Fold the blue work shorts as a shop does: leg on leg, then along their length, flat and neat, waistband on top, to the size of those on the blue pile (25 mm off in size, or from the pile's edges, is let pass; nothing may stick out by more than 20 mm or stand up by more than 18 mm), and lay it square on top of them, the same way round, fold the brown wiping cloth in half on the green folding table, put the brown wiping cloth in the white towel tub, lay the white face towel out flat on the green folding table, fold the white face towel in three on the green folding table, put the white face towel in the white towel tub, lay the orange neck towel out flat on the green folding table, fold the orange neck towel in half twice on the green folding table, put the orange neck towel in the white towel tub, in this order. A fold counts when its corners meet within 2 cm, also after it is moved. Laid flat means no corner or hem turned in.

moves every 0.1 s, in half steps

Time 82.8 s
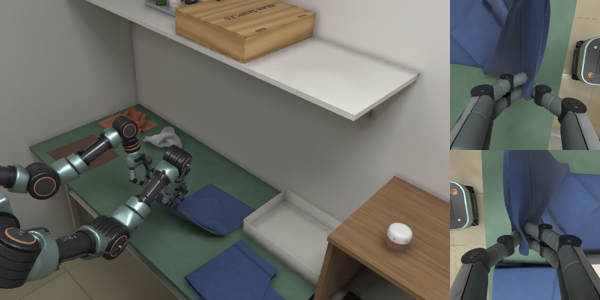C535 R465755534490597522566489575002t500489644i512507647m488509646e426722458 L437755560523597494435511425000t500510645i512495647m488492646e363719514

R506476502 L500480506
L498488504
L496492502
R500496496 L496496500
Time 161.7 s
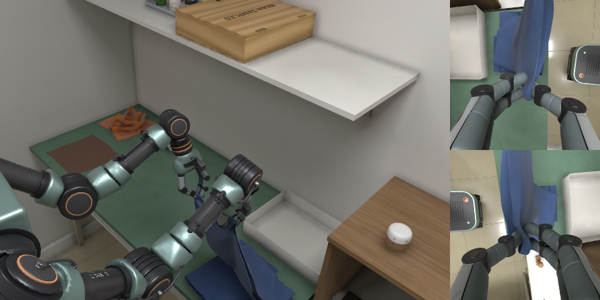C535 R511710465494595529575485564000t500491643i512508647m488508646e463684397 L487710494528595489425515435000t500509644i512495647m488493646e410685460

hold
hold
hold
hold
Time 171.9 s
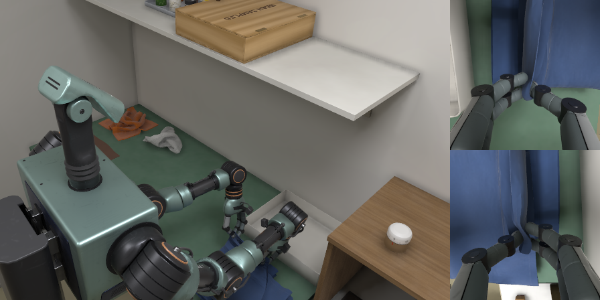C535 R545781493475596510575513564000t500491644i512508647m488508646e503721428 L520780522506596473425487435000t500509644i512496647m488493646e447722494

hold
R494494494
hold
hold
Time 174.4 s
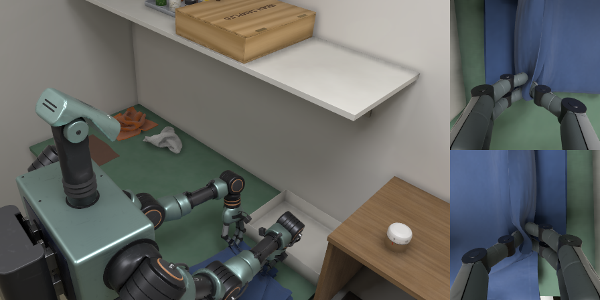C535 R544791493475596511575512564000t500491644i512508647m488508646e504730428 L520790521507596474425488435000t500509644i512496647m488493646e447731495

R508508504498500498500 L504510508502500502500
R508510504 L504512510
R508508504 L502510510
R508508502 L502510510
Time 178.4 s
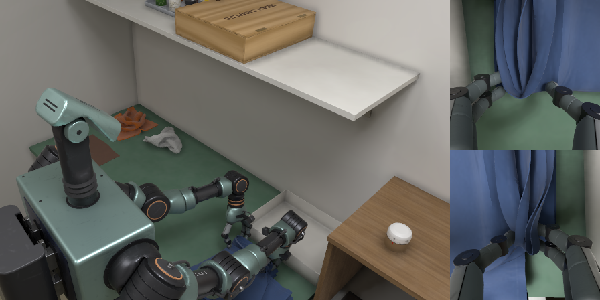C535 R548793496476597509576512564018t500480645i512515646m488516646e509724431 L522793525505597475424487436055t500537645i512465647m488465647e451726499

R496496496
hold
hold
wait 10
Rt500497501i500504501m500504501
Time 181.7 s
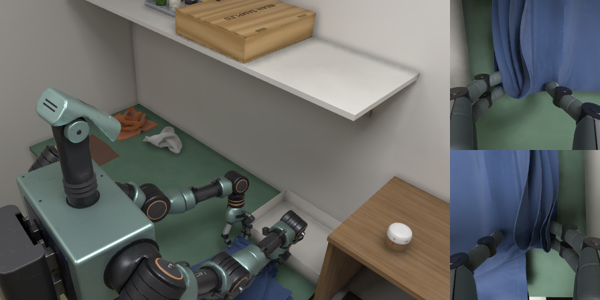C535 R548793495476597509576512564059t500462646i512537647m488537647e508725431 L522793525505597475424488436055t500537645i512465647m488465647e451726499

R502494502504500496500 L502492502502500494500
R504490502508500496500 L502490504504500492500
R508488504510500494500 L504490508506498490500
R510490506510500492500 L508490508506498488500
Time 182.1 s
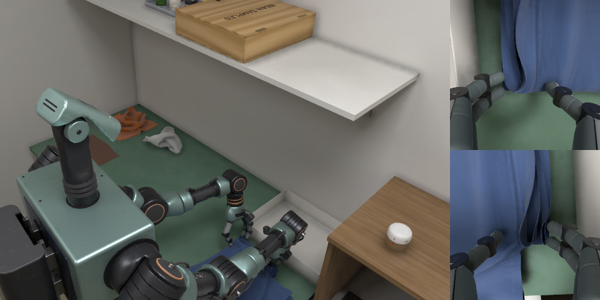C535 R550791497480597515576505565059t500462646i512537647m488537647e507727430 L524791527512597478424495435055t500537645i512465647m488465647e449728498

R510492508512500490500 L508492508506500486500
R508494506514500490500 L508492508508500484500
R508494506514500488500 L506494508508500484500
R506492504514500488500 L506492506508502484500
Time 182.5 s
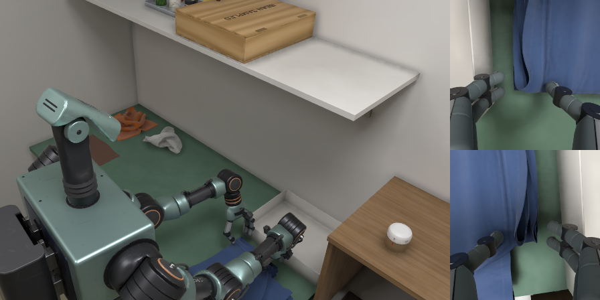C535 R552790499488596525576493565059t500462646i512537647m488537647e504731427 L526790529523596484424507435055t500537645i512465647m488465647e446732495

R504492504516498490500 L504492504508502484500
R504494502516498492500 L502494502508500484500
R504494500514500492500 L502494502506500484500
R502494500514500490500 L502494502506502484500
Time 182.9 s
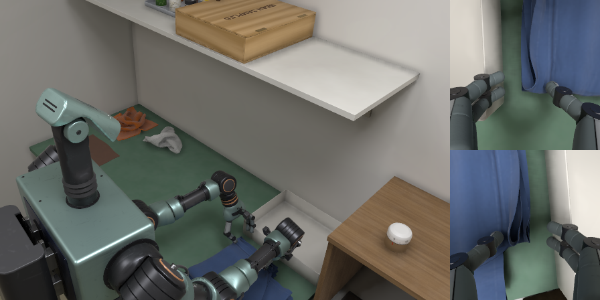C535 R553789500494593535575481564059t500462646i512537647m488537647e500736423 L528789530534593488425519436055t500537645i512465647m488465647e442736492

R500494500516498490500 L500494502506502484500
R502494500516498492500 L500494502506500484500
R504494500514498492500 L502494502506500482500
R504496504514498490500 L504496504508502484500
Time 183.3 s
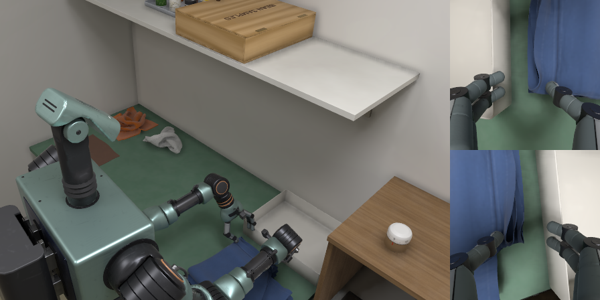C535 R554788501500589546572468562059t500462646i512537647m488537647e497740419 L528788531545589493428532438055t500537645i512465647m488465647e437740489

R506498506514500490500 L506496508508502484500
R510496508514500490500 L510496510508502484500
R512498510514498490500 L512498512508502486500
R512498510512498490500 L510498510506500488500
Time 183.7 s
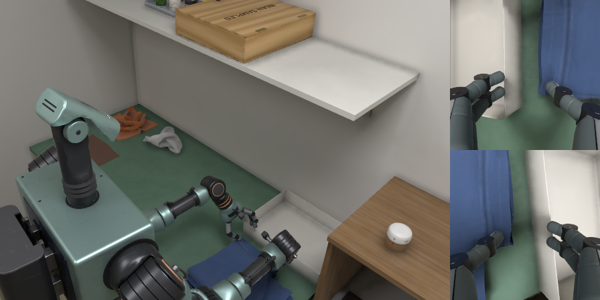C535 R557788503506583555568457559059t500462646i512537647m488537647e495742417 L531788533555584497431543442056t500537645i512465647m488465647e435742488

R508496506510500492500 L506496506504500490500
R504492502504500496500 L504490504
R502488500 L502486502502500500500t500499500
R502482502498500500500 L502482500
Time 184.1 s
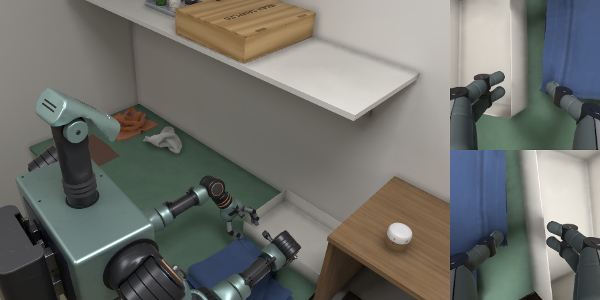C535 R558786504508582557567454558059t500462646i512537647m488537647e495742416 L532786534557582498432546442056t500538645i512465647m488465647e434742488

R500480502496502500500 L502480500500498502500
R500474502 L500476500500498504500
R500470500498500502500 L500472500
R498472500498500502500 L500472500500500502500t500498500
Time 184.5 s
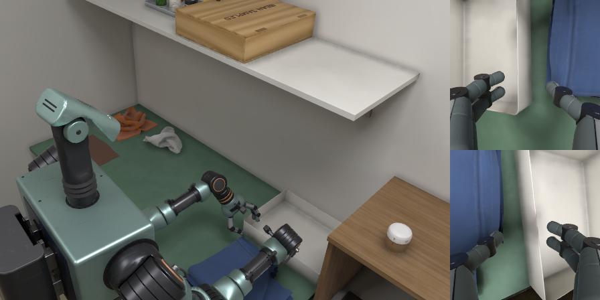C535 R559781504507583555568455558059t500462646i512537647m488537647e496741418 L533781535555583499432545442055t500537645i512465647m488465647e436742488

R498474500498502500500 L498474500t500499500
R498478498 L498478498500500502500
R498484498498500500500 L498484498
L500490498
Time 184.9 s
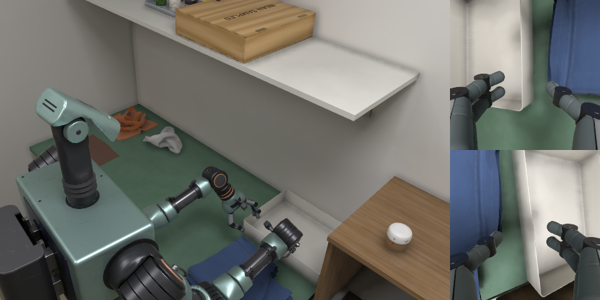C535 R559777504508584554568456558059t500462646i512537647m488537647e496740419 L533777535554584499432544442055t500536645i512465647m488465647e437741489

hold
hold
hold
R498494496498502500500t500504500i500496500m500496500 L500496498502500502500t500496500i500504500m500504500
R500492492496504500500t500505500i500495500m500495500 L502494498502502504500t500495500i500505500m500505500
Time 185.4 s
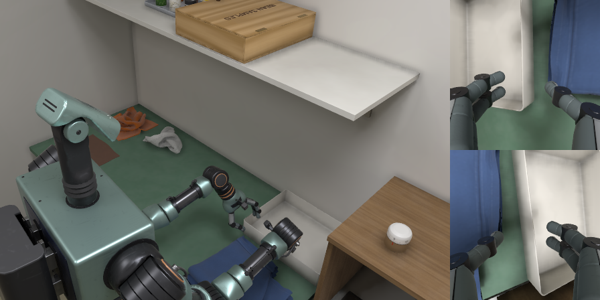C535 R559777504508584553569457558058t500462646i512537647m488537647e496740419 L533777535554584499431543442054t500536645i512465647m488465647e438740489

R500490486492508502500t500505500i500495500m500495500 L504492498502504508500t500495500i500505500m500505500
R500490482490510502500t500505500i500495500m500495500 L506490496504504512500t500495500i500505500m500505500
R500488480488512504500t500505500i500495500m500495500 L510486496504506514500t500492499i500507499m500506499
R500486480486514504500t500504499i500497499m500497499 L508486496504508514500t500498500i500502500m500502500
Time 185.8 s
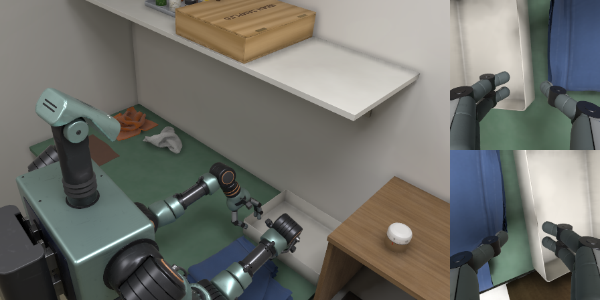C535 R559775500510589545575463556044t500469646i512530647m488530647e496740420 L535775534546589499425538446038t500527645i512473647m488472646e442737490

R500484480484514504500t500514496i500489498m500489498 L510484496504508514500
R498486478484514504500t500506498i500496499m500496499 L510486496504506516500i500499500
R500486478486514502500t500512497i500491498m500490498 L510486496506506516500
R502486478486514502500t500494502i500504501m500503501 L508486496506506514500
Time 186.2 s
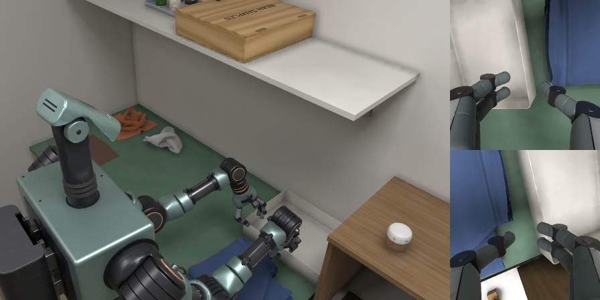C535 R560773496512593535580470552028t500478643i512524645m488524645e496738423 L537773534536593500419532451040t500529645i512472647m488472647e449731491

R500486478486514504500 L510484496504508514500
R500486478486514504500 L510484496504508516500
R500486478484514504500i500502501 L508486496504506516500
R500486478484514504500 L508486496504506514500
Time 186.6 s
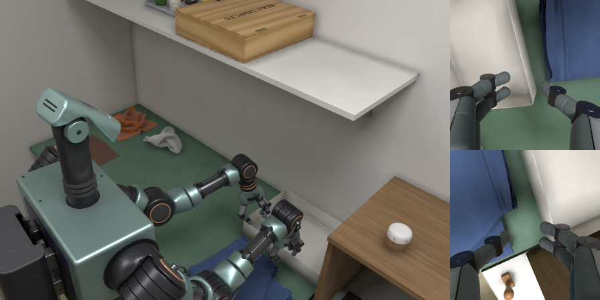C535 R560770490513597521587479545038t500472645i512528647m488527646e497736425 L539770533524597502413522456040t500529645i512472647m488472647e455724493

R500486480486512502500m500501500 L508486496504506512500
R500488482488512502500 L508488496504506512500
R498490486492508502500 L504490496504504510500
R500492490494506502500 L502492498502504506500
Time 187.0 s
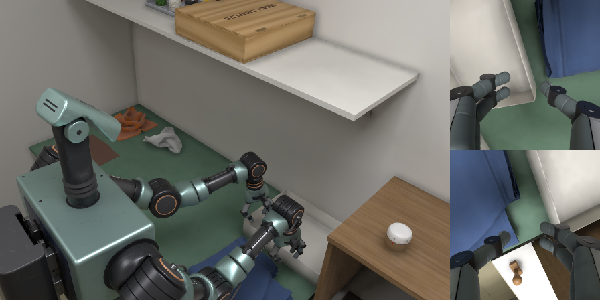C535 R561768487512598513590484539039t500472645i512528647m488528646e498735427 L541768533516599504409516461040t500529645i512472647m488472647e460716495

L498496498502502502500
R498498498
hold
hold
hold
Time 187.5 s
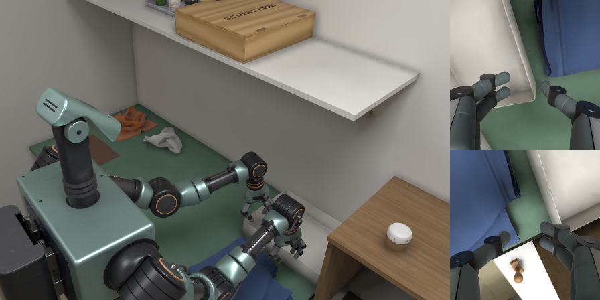C535 R561768486512599512591484539039t500472645i512528647m488528646e498734427 L541768533515599504409516461040t500529645i512472647m488472647e460716495

B500503501
B500509502
B501516504
B501522505
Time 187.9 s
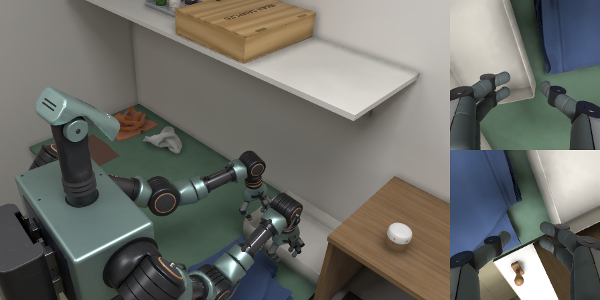C535 R559768489512599512591484539039t500472645i512528647m488528646e496734430 L539768536515599504409516461040t500529645i512472647m488472647e458716498

B501528507
L496498502 B501535509
B502540510
B502545511
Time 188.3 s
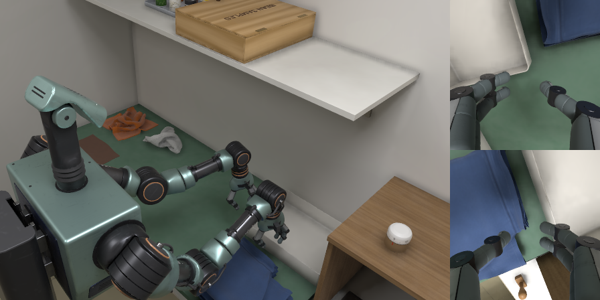C535 R549768503511599512590484541039t500472645i512528647m488528646e487734444 L528768548515599505410516459040t500529645i512472647m488472647e447716511

B502549512
B501553513
B502557514
B502562515
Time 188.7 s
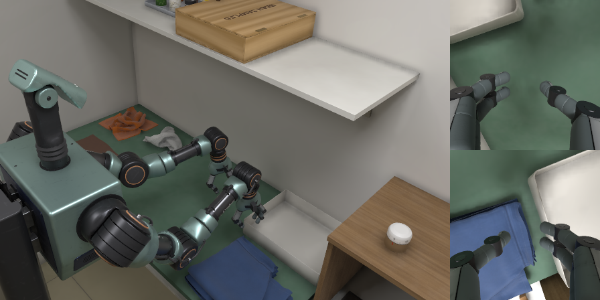C535 R532768525511599513588484545039t500472645i512528647m488528646e471734465 L509768570515599505412516455040t500529645i512472647m488472647e428716530

B502565516
B502569517
B502570517
B502570518
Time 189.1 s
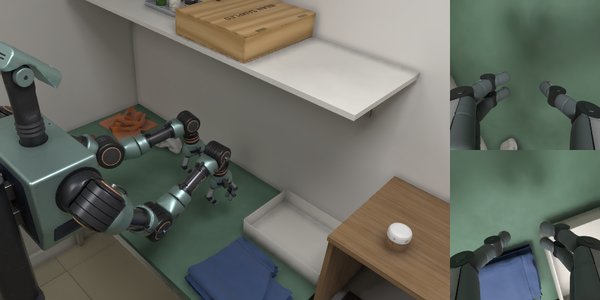C535 R508768554510599513586484549039t500472645i512528647m488528646e450734491 L483768597515599506414516451040t500529645i512472647m488472647e404716553

B502571518
B502572518
B502571517
B502571518
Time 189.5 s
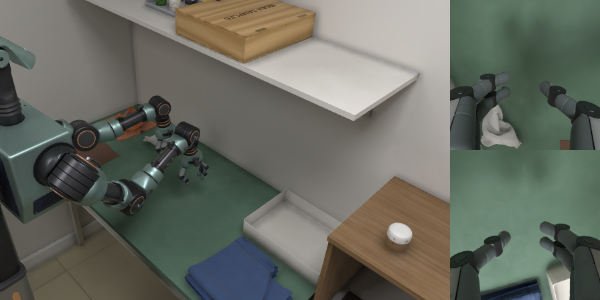C535 R477768586510599514583484554039t500472645i512528647m488528646e426734517 L450768629514599507417516446040t500529645i512472647m488472647e377716577

B502570518
B502569517
B502566516
B502563516
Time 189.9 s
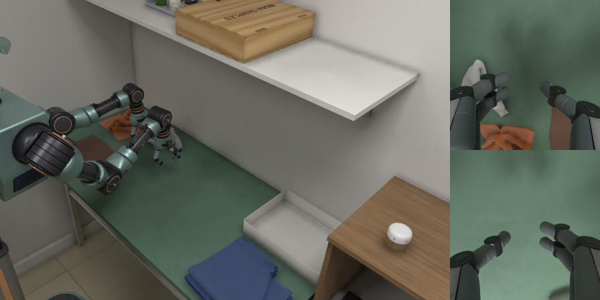C535 R449768613509599514580484558039t500472645i512528647m488528646e402734541 L419768654514599507420516442040t500529645i512472647m488472647e350716598

B502560515
B502556514
B501551512
B501546511
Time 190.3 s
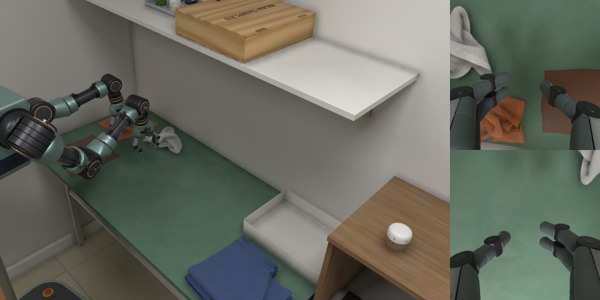C535 R428768631508599515577484561039t500472645i512528647m488528646e381734559 L397768671514599508423516439040t500529645i512472647m488472647e326716614

B501540510
B502535509
B502529507
B501523505
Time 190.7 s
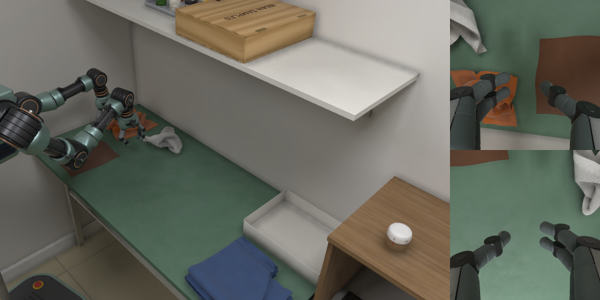C535 R409768646508599515575484564039t500472645i512528647m488528646e368734571 L377768685514599508425516436040t500529645i512472647m488472647e311716624

B500518505
B500511503
B500504501
hold
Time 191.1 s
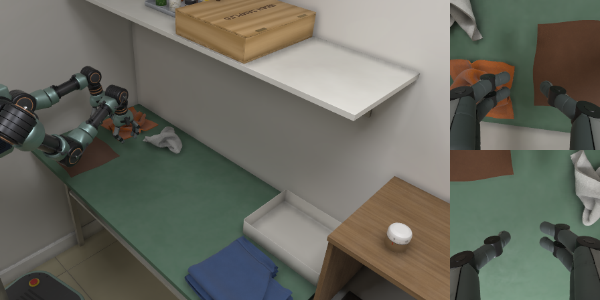C535 R404768650508599515575484564039t500472645i512528647m488528646e363734574 L371768689514599508425516435040t500529645i512472647m488472647e306716627

hold
hold
hold
hold
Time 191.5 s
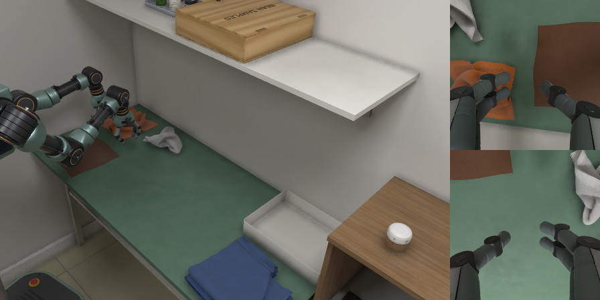C535 R405768650508599515575484564039t500472645i512528647m488528646e363734574 L372768688513599509425516435040t500529645i512472647m488472647e306716627

B500504501
B501515503
B502531507
B503544510
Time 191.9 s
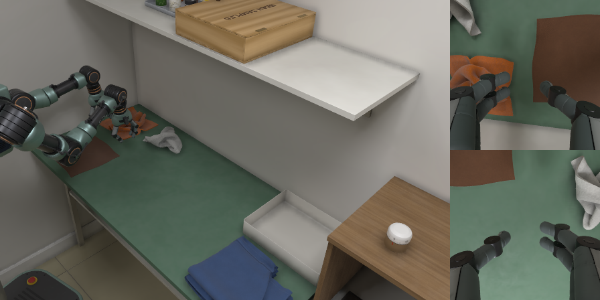C535 R400768653507599516574485565039t500472645i512528647m488528646e358734579 L367768691513599509426516435040t500529645i512472647m488472647e300716631

B504550511
B504546510
B502534508
B501517504
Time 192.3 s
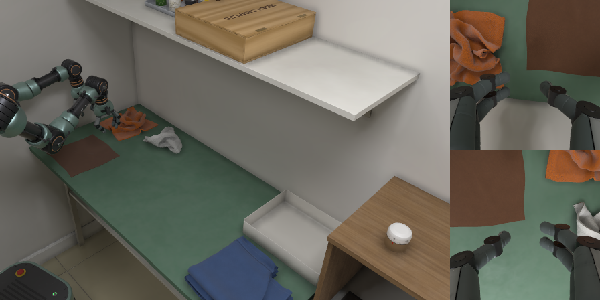C535 R377768671508599515572484568039t500472645i512528647m488528646e341734592 L343769708514599508428516432040t500529645i512472647m488472647e282716643

hold
hold
hold
hold
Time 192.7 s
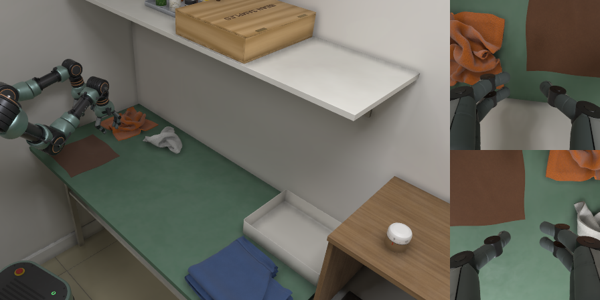C535 R380768669507599516572484567039t500472645i512528647m488528646e341734592 L346768706513599509428516433040t500529645i512472647m488472647e282716643

hold
hold
hold
hold
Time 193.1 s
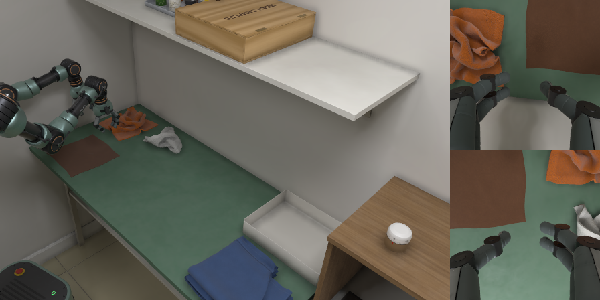C535 R378768670507599515572484568039t500472645i512528647m488528646e340734593 L344768707513599509428516432040t500529645i512472647m488472647e281716644

hold
hold
R498502500 L496502498
R498514500e504514502 L496514498e500512504
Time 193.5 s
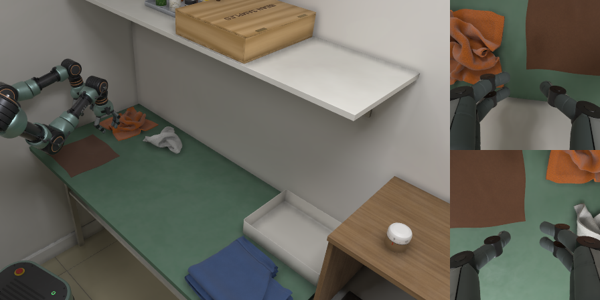C535 R378768670507599515572484568039t500472645i512528647m488528646e340734593 L344768707513599509428516432040t500529645i512472647m488472647e281716643

R498530498e502532502 L498530498e500528506
R498544498e502542502 L498544498e500538506
R500550498e502542500 L498550500e500538506
R498548498e502542500 L498548498e500538504
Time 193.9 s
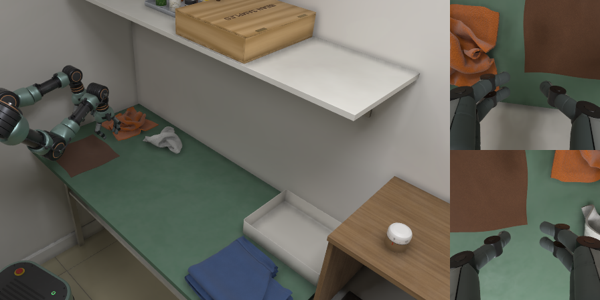C535 R378776670507599515572484568039t500472645i512528647m488528646e340743592 L344776707513599509428516432040t500529645i512472647m488472647e281724644

R498542498e502540502 L498542498e500538504
R498536498e502538504 L498536496e500536504
R498536498e504536502 L498536498e500534504
R498536498e504538502 L498536498e500534504
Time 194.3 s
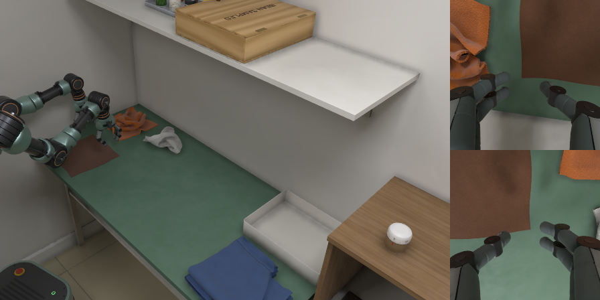C535 R378786670507599515572484568039t500472645i512528647m488528646e340752592 L344786707513599509428516432040t500529645i512472647m488472647e281733644

R500538498e504538502 L498536498e500536504
R500534498e504538504 L498534498e500536504
R498524498e504536506 L498526498e502536504
R498512498 L498512498
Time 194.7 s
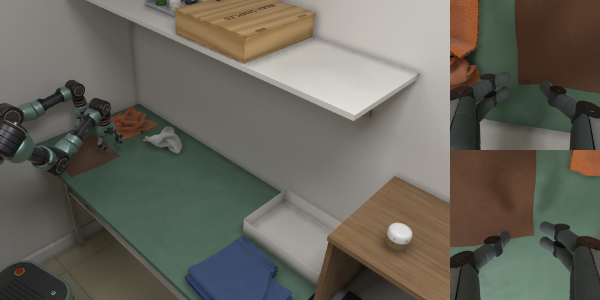C535 R378795670507599515572484568039t500472645i512528647m488528646e340761593 L344795707513599509428516432040t500529645i512472647m488472647e281742644

R498500500
hold
hold
hold
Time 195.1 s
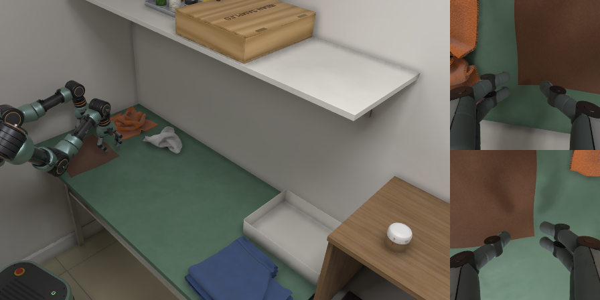C535 R378795670507599515572484568039t500472645i512528647m488528646e340761593 L344795707513599509428516432040t500529645i512472647m488472647e281743644

R496502496498500502500 L496500494498500502500
R492502494496502504500 L492500490496498502500
R488502492496502506500 L490502486494498504500
R482502488494502508500 L486502482492498506500
